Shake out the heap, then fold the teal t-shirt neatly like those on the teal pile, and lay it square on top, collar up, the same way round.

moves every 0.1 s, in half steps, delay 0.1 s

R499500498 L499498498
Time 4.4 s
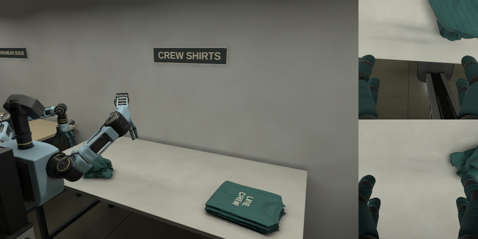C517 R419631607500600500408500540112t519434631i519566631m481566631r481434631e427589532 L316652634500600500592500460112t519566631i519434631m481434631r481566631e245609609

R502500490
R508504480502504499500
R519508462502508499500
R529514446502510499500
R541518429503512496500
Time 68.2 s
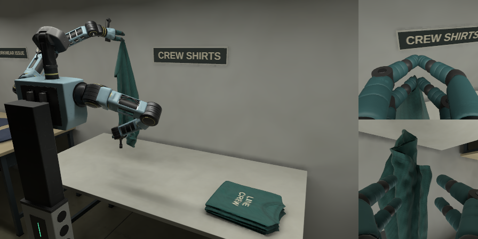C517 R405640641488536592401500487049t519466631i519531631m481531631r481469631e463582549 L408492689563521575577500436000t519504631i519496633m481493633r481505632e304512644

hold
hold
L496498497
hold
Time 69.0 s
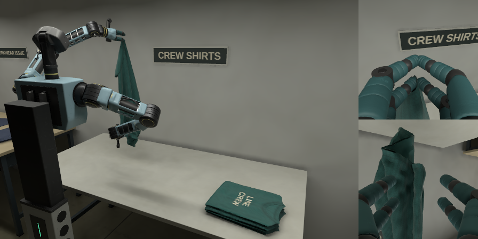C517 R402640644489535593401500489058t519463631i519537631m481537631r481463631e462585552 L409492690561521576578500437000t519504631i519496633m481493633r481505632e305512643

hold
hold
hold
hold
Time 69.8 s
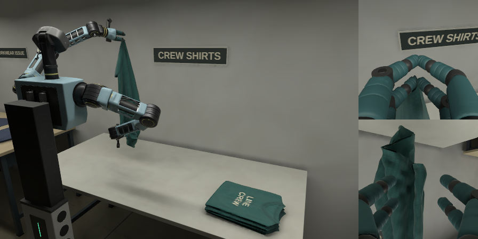C517 R402640644489535593401500489058t519463631i519537631m481537631r481463631e462585552 L409492690561521576578500437000t519504631i519496633m481493633r481505632e305512643

hold
hold
hold
hold
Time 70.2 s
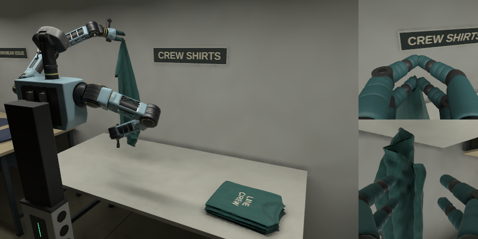C517 R402640644489535593401500489058t519463631i519537631m481537631r481463631e462585552 L409492690561521576578500437000t519504631i519496633m481493633r481505632e305512643

hold
hold
hold
hold
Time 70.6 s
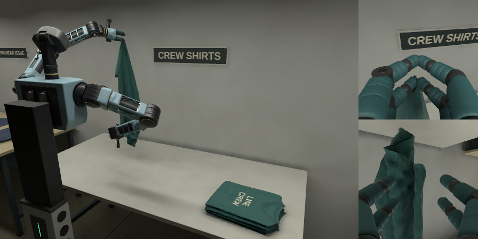C517 R402640644489535593401500489058t519463631i519537631m481537631r481463631e462585552 L409492690561521576578500437000t519504631i519496633m481493633r481505632e305512643

hold
hold
hold
hold
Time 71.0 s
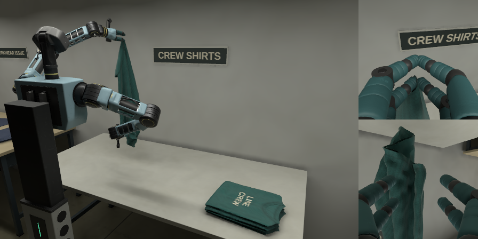C517 R402640644489535593401500489058t519463631i519537631m481537631r481463631e462585552 L409492690561521576578500437000t519504631i519496633m481493633r481505632e305512643

hold
hold
hold
hold
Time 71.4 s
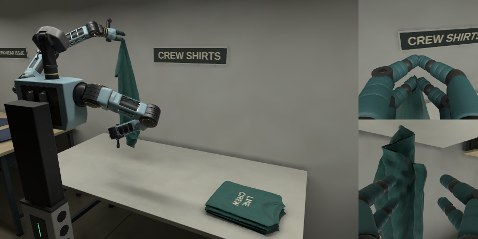C517 R402640644489535593401500489058t519463631i519537631m481537631r481463631e462585552 L409492690561521576578500437000t519504631i519496633m481493633r481505632e305512643

hold
hold
hold
hold
hold
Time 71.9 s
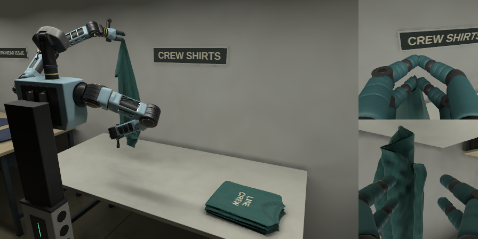C517 R402640644489535593401500489058t519463631i519537631m481537631r481463631e462585552 L409492690561521576578500437000t519504631i519496633m481493633r481505632e305512643

hold
hold
hold
hold
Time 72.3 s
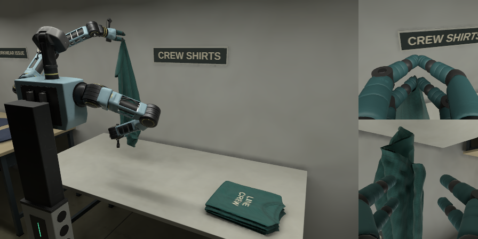C517 R402640644489535593401500489058t519463631i519537631m481537631r481463631e462585552 L409492690561521576578500437000t519504631i519496633m481493633r481505632e305512643

hold
hold
hold
hold
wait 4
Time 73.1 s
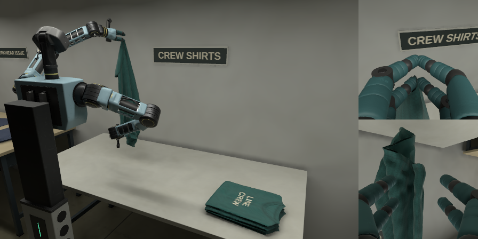C517 R402640644489535593401500489058t519463631i519537631m481537631r481463631e462585552 L409492690561521576578500437000t519504631i519496633m481493633r481505632e305512643

hold
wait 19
R494500505500502500500t500501500i500499500m500499500r500501500
R490500516
R486502527497504499500t500505500i500493500m500493500r500507500
